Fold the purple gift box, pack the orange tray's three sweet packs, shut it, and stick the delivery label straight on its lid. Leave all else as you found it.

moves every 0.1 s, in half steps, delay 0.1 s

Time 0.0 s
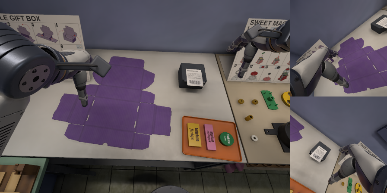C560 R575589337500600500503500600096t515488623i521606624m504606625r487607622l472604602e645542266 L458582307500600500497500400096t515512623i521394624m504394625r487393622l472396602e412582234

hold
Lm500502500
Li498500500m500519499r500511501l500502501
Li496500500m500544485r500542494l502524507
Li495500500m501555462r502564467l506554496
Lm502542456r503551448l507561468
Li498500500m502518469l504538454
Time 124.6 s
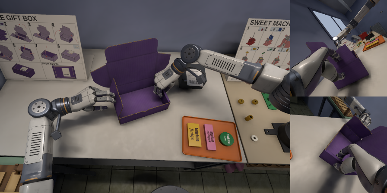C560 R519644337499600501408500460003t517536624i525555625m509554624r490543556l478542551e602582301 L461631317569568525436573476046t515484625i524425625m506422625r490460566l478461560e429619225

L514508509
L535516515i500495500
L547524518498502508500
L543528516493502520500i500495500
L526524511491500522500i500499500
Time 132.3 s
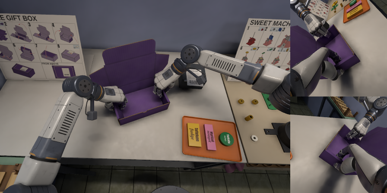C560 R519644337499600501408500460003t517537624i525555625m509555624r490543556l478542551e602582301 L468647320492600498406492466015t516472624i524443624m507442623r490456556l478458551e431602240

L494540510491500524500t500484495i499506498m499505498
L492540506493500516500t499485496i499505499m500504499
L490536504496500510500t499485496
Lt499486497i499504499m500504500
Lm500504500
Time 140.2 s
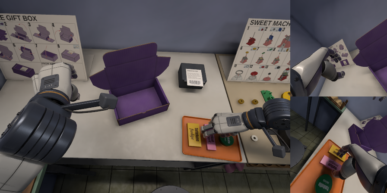C560 R568642287500600499400500509054t515512624i524581625m507582625r490540566l479539559e667573261 L447584307486591540531542415040t515480625i523426626m507426625r490460566l479461559e408587213

R504522496500498500500
R506542494
R504550496500498500500
R502546498
R500530500
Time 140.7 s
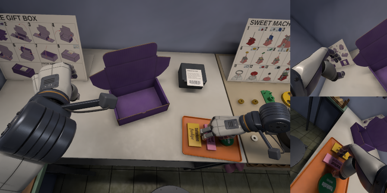C560 R569649287500600499400500508054t515512624i524581625m507582625r490540566l479539559e666575262 L447584307486591540531542415040t515480625i523426626m507426625r490460566l479461559e408587213

hold
R502506500
R502506500500500498500m499501501
hold
hold
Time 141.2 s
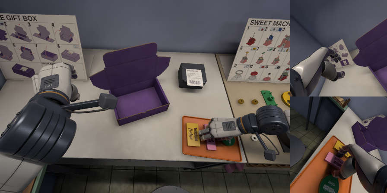C560 R569652287499600500400499508054t515513624i524581625m507581625r490540566l479539559e666576262 L447584307486591540531542415040t515480625i523426626m507426625r490460566l479461559e408587213

Rt500505500i500495500m500496500
hold
Rt500505500i500495500m500495500
Rt500504500i500495500
Rt500503500m500495500
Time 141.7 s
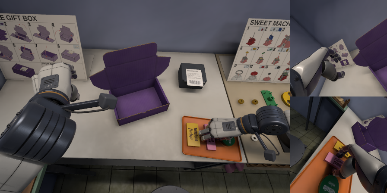C560 R568652286499600500400499508045t515517624i524576625m506579625r490540566l479539559e666576262 L447584307486591540531542415040t515480625i523426626m507426625r490460566l479461559e408587213

Rt500503500i500496500m500495500
Rt500503500i500496500m500496500
Ri500496500m500496500
Rt499504500i500496500m500496500
Ri500496500m500496500
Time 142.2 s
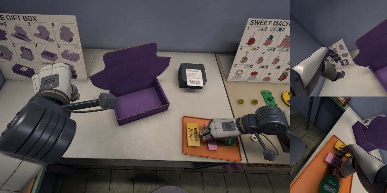C560 R569652286500600500400500508036t515520624i524571625m506572625r490540566l479539559e666576262 L447584307486591540531542415040t515480625i523426626m507426625r490460566l479461559e408587213

Rt500499500i500501500m500496500
Rt500501500i499500500m500501500
Rt500507499i499497499m500498499r500500499l500500499
Rt501515497i499493498m500495498r500500497l500500497
Rt501518496i499491498m500492497
Rr500500497
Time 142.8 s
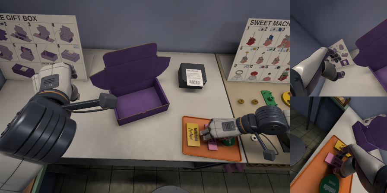C560 R569652287500600500400500508032t515523624i523569625m507569625r490540564l479539557e666576262 L447584307486591540531542415040t515480625i523426626m507426625r490460566l479461559e408587213

R500490500r500500497l501501498
R500472500l501501498
R500444500r500500497l501501498
R500420500r500501497l500500498
R498426500
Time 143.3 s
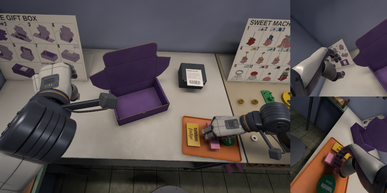C560 R569642287500600500400500508031t515523624i523569625m507569625r490540560l479541554e668574260 L447584307486591540531542415040t515480625i523426626m507426625r490460566l479461559e408587213

R498460500r500501497l500500498
hold
hold
Rr500501499l500501499
R498494502500498500500
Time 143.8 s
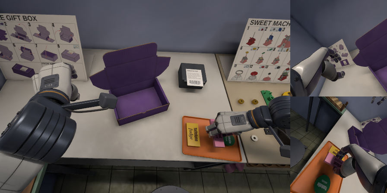C560 R569637287500600500400500508031t515523624i523569625m507569625r490541557l479541552e668573259 L447584307486591540531542415040t515480625i523426626m507426625r490460566l479461559e408587213

R485456517500492500500e487482521 Le500502500
R464420539500484500500r499501499
R437424567500480500500
R414458588500480500500
R404484602500480500500
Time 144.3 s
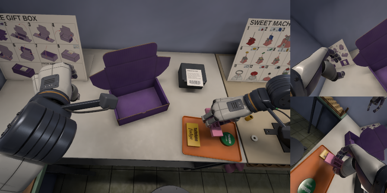C560 R560625296500600500400500497031t515523624i523569625m507569625r490542556l478542551e662569268 L447584307485591540531542415040t515480625i523426626m507426625r490460566l479461559e409587213

R399492606500480500500e386486599
R398496602500480500500
R394494598502480500500
R388498587502480500500
R383500577502480500500e360512552
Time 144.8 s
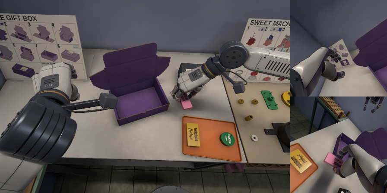C560 R534623322500600499402500479031t515523624i523569625m507569625r489542556l478542551e633567292 L447584307485591540531542415040t515480625i523426626m507426625r490460566l479461559e409588213

R372506555502484500500e354510540
R371518533502488500500e359516526
R403560512502492500500e395536512
R444602504e438556501
R480614503e468560499
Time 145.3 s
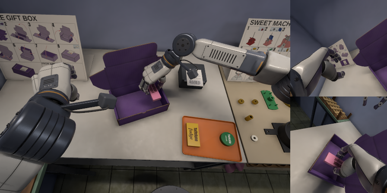C560 R505630332501600499406500467031t515523624i523569625m507569625r489542556l478542551e598572302 L446584307486591540531542415040t515480625i523426626m507426625r490460566l479461559e409587213

R498600504e484552497
R504572502e496538496
R502550498e498526496
R500532498
R500522500
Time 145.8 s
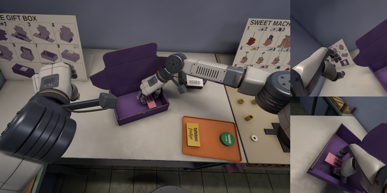C560 R504651332500600500405500467031t515523624i523569625m507569625r489542556l478542551e593585301 L447584307486591540531542415040t515480625i523426626m507426625r490460566l479461559e409587213

hold
hold
hold
Rt502517496m499493498r500501500
R500500500
R500500500t501508498i500496499m500496499
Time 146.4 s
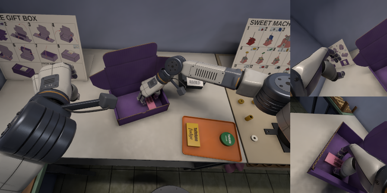C560 R504652332500600500405500468031t515523624i523569625m507569625r489542556l478542551e593585301 L447584307486591540531542415040t515480625i523426626m507426625r490460566l479461559e409587213

R500498500t500499500i500499500m501500500r500499500
R500492500t500498500i500502500m501502500
R500482500t500496500i500504500m500504500
R500458500t500490500i500512500m500511500r500499502l500499501
R500422500t500485500i500517500m500516500r500499504l500499504
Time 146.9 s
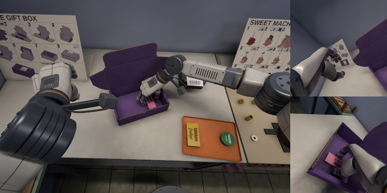C560 R504651332500600500405500468036t515520624i523571625m507571625r490542556l478542551e593585301 L447584307486591540531542415040t515480625i523426626m507426625r490460566l479461559e409587213

R504392500500502500500t500488500m500513500l500499503e520438505
R510378496t500494500i500507500r500499506l501499505e522430505
R535398487498506500500m499502500l501499504e550436498
R573438473498514500500r500500504l501499504 Le498498498
R602480454498520500500r500500502
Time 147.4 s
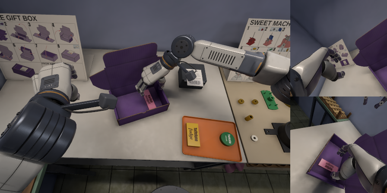C560 R507626331500600500405500469066t515506624i523587625m507587625r490540563l478540557e599571302 L447584307486591540531542415040t515480625i523426626m507426625r490460566l479461559e409588213

R605500432500520500500r500500502
R596512414500520500500
R586514406500520500500
R584518401498520500500
R582520401498520500500e601494440
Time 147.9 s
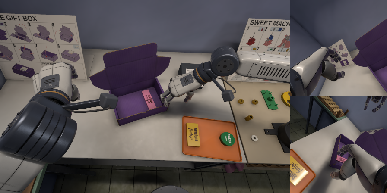C560 R533626311500600501401500489066t515506624i523587625m506587625r490540566l479539559e637565290 L447584307486591540531542415040t515480625i523426626m507426625r490460566l479461559e408587213

R580532405498522500500e591500438
R572550413498520500500
R553562434498518500500
R527568465498514500500
R506552490
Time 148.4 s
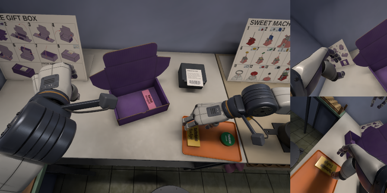C560 R550637291499600500400499506066t515506624i523587625m506587625r490540566l479539559e653569278 L447584307486591540531542415040t515480625i523426626m507426625r490460566l479461559e408587213

R500528500500502498500
hold
hold
hold
R502520496500496500500
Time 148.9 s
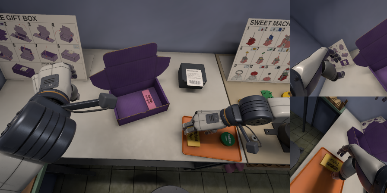C560 R551642290500600500400500508066t515506624i523587625m506587625r490540566l479539559e653570278 L447584307486591540531542415040t515480625i523426626m507426625r490460566l479461559e408587213

R502542494500492500500
R502552494
R502546498e488512509
R500530498
hold
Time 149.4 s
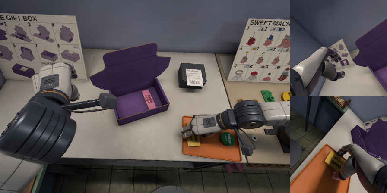C560 R551651289500600500400500505066t515506624i523587625m506587625r490540566l479539559e651573280 L447584307486591540531542415040t515480625i523426626m507426625r490460566l479461559e408587213

Rm500502501
Rm500503501
hold
Rt500506500i500495500m500496500
hold
Rt500506500i500495500m500495500
Rt500505500i500495500m500495500
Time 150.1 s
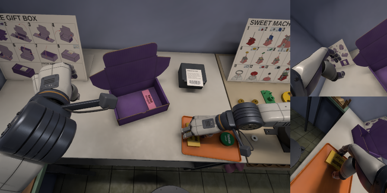C560 R551652289500600500400500505057t515511624i523583625m506582625r490540566l479539559e651574280 L447584307486591540531542415040t515480625i523426626m507426625r490460566l479461559e408587213

Rt500505500i500495500m500495500
Ri500495500m500495500
Rt500499500i500495500m500501500
Rt500503500i500499500m500499500
Rt501510499i500497499m500496499r500500498l500500499
Rt501518498i499494499m500492499r500500497l501500497
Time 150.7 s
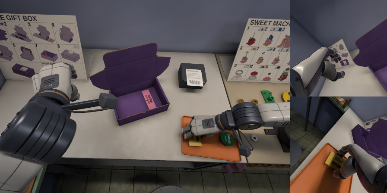C560 R551652289500600500400500505050t515513624i524578626m506579625r490540566l479539559e651574280 L447584307486591540531542415040t515480625i523426626m507426625r490460566l479461559e408587213

R500490500t501518497i499492499m500492498
R500472500t501518497i499491499m500491498r500500497l501501497
R500446500i500490499m500490498r500500497l501500498
R500420500l500500498
R500424500r500500497l500500498
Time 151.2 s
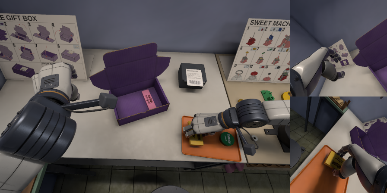C560 R551645289500600500400500505047t515516624i524578625m506578625r490540561l479539555e652572279 L447584307486591540531542415040t515480625i523426626m507426625r490460566l479461559e408587213

R500458500
Ri499491499r500501497l500501498
hold
hold
R489454520500492500500r500501499l500501499
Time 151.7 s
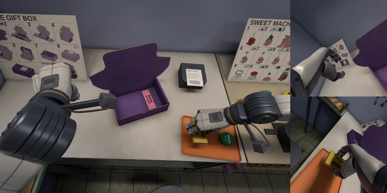C560 R551637289500600500400500505047t515516624i524578625m506578625r490541558l479540552e654569277 L447584307486591540531542415040t515480625i523426626m507426625r490460566l479461559e408587213

R476414541500486500500
R455418576500480500500e452466540
R438456603498480500500r500501499l500501499e421480561
R425482621500480500500e405498568
R421494619500482500500e393508566
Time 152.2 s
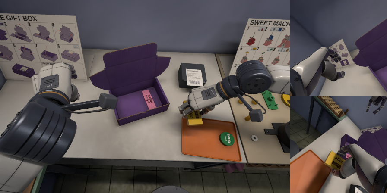C560 R540623309500600500401500490047t515516624i524578625m506578625r490542556l478542551e639564288 L447584307485591540531542415040t515480625i523426626m507426625r490460566l479461559e408587213

R410498604500482500500e383510559
R394496588502482500500e368512555
R377496559502480500500e360516544
R367500532502482500500e357516532
R362510508502484500500e357514518
